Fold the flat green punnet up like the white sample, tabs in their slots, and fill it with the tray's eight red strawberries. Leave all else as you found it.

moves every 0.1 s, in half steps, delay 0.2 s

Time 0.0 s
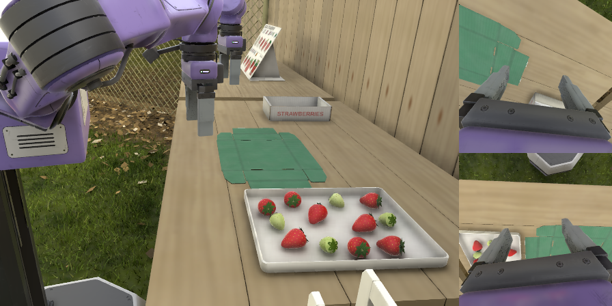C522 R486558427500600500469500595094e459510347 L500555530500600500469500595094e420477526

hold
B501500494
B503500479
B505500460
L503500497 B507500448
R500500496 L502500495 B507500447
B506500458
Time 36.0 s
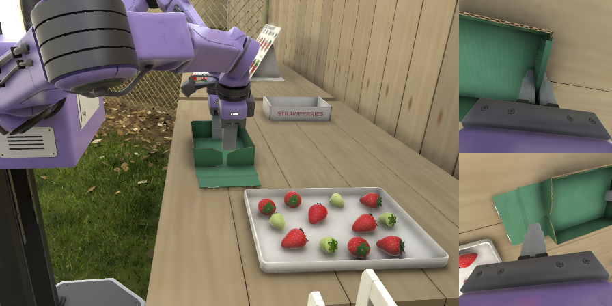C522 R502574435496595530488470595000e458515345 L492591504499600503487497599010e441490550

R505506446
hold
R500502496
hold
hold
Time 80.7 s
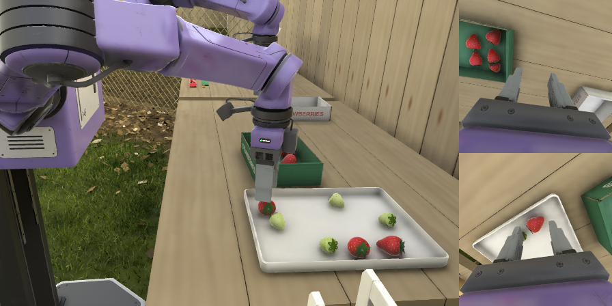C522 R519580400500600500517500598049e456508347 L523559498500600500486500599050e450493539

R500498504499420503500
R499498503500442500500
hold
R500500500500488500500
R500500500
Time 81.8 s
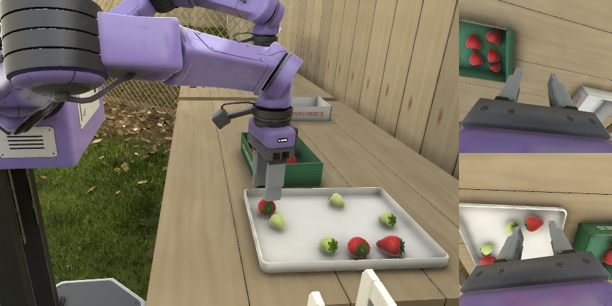C522 R519582401500600500469500595049e458512346 L523559498500600500486500599050e450493539

R500536500
R498518501500500500497
hold
R500500500500500500497
R500500500
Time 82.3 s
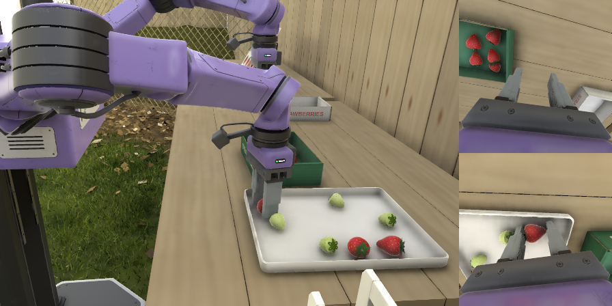C522 R518590401499600500469500595041e459514346 L523559498500600500486500599050e450493539

R500494500
R501464502500500500497
R506430508500502500500
R522414536499506498500
R540418570500514500500e535456563
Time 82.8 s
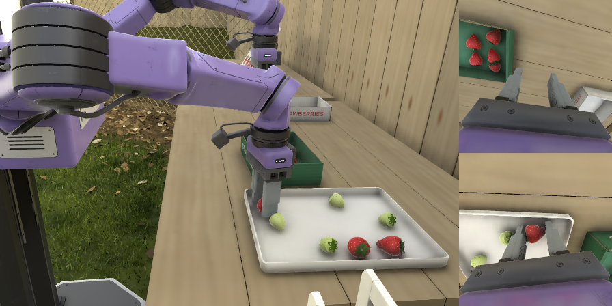C522 R519587401499600500469500595037e458513346 L523559498500600500486500599050e450493539

R559442603500518500500e558460597
R570464624500522500500e570472620
R575482636500522500500e572484634
R577490641500520500500e568498645
R578498643e564518651
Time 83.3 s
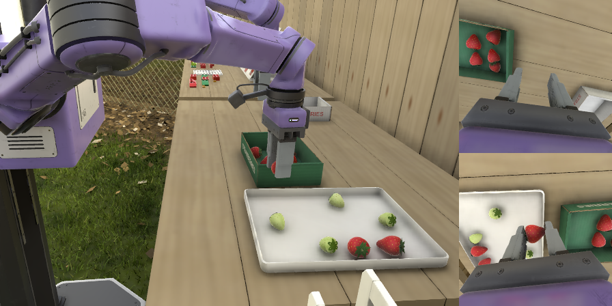C522 R528574417499600499480500598037e469505365 L523559498500600500486500599050e450493539

R575504636501506497500
R554506601
hold
R511502521
hold
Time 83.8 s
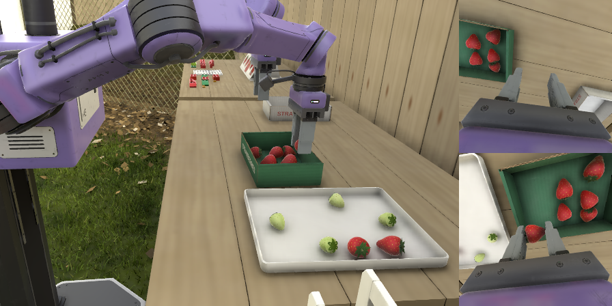C522 R543574442499600499487501599037e479509390 L523559499500600500486500599050e450493539

hold
hold
R502530499
R503558497502500499500
R503580497
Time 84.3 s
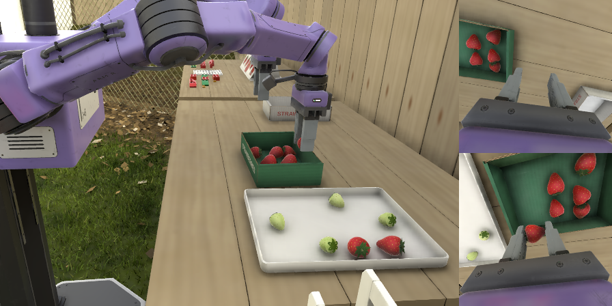C522 R543574444500600500487500599037e479510391 L523559498500600500486500599050e450493539

R502578499
R500562500
R498542501e507522497
R498524501
R500512500500500500511
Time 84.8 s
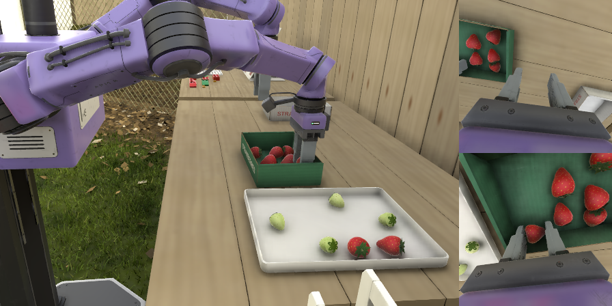C522 R544588443500600500487500599037e481515390 L523559498500600500486500599050e450493539

hold
hold
hold
hold
hold
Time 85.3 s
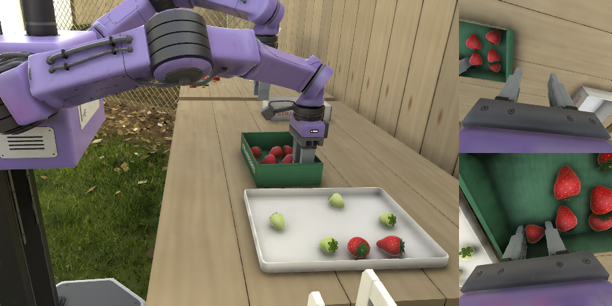C522 R544590443500600500487500599037e481516390 L523559498500600500486500599050e450493539

R500492500
R499450498
R502406490500502500497
R515398453498520496500
R529422409498538494500e481466456
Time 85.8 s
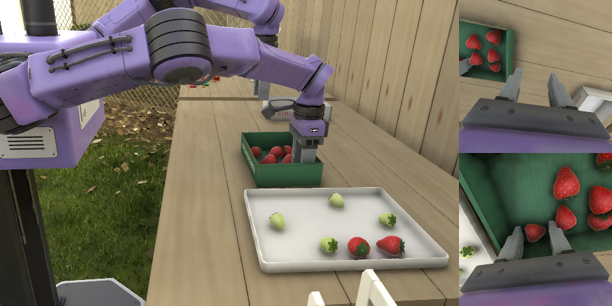C522 R544586443500600500487500599047e480513390 L523559498500600500486500599050e450493539

R543458371497554493500e483482440
R550484353497562493500e487494438
R554496345497566493500e487500443
R551500344497568493500e490506450
R551500344496568491500e493510457
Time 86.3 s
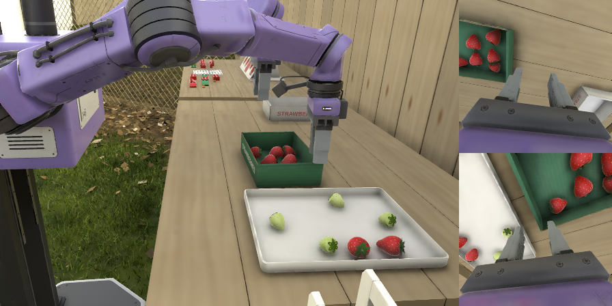C522 R551574423504600498516501599045e477509380 L523559498500600500486500599050e450493539

R550502342496568491500e497514467
R552502341496566491500e501520476
R551506344496566491500e507530486
R545522361495558493500
R536538385495548493500
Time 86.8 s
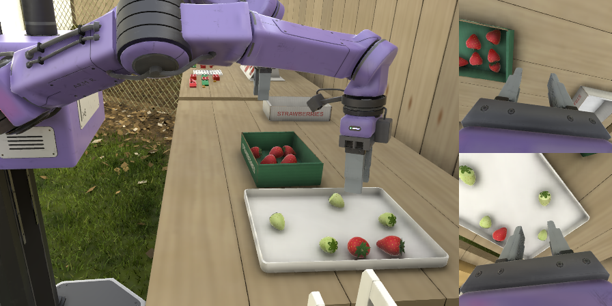C522 R561574391507600494560501580045e476512373 L523559498500600500486500599050e450493539

R523538427496530495500
R512524462498516496500
hold
hold
hold
